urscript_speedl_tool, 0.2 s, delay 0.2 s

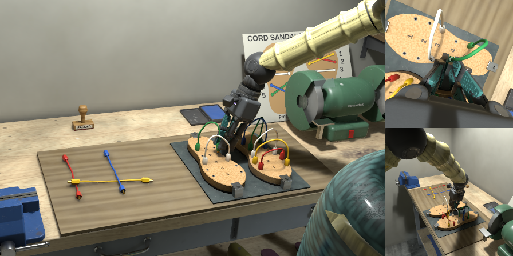R 152 729 1348, -31 94 -14, -44 -1 90, 13. Camera 1652, 4 46 89, 100 -8 0

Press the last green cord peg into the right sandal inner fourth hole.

speedl(in_tool([-0.008, 0.002, 0.020, 0.00, 0.00, 0.00]), a=5)
rq_move(255)
